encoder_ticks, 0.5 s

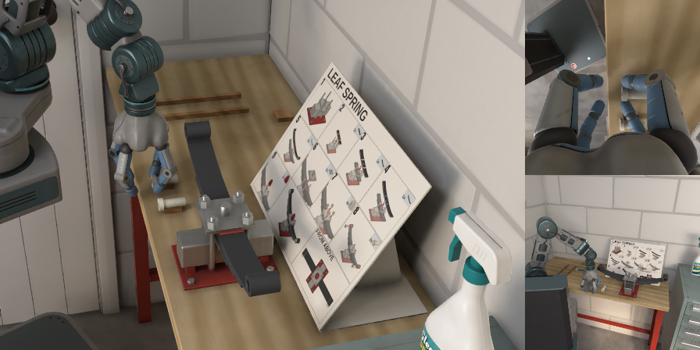R joints -41 113 13 124 0 43 -4, 280 -192 25, 0 0 -100, 36 -93 0, 49, tips 0 -34 158, 34 0 157, 0 34 157, -34 0 157. Torso joints 572. Base. Camera -388 -1307 913, 55 62 -56, 77 -64 5
1581,3339,2195,3458,2049,2540,2005,49,0,-34,158,34,0,157,0,34,157,-34,0,157,572,0,0,2048

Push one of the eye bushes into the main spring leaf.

1581,3339,2197,3460,2049,2535,2005,34,0,-29,158,24,0,157,0,24,157,-28,0,157,572,0,0,2048
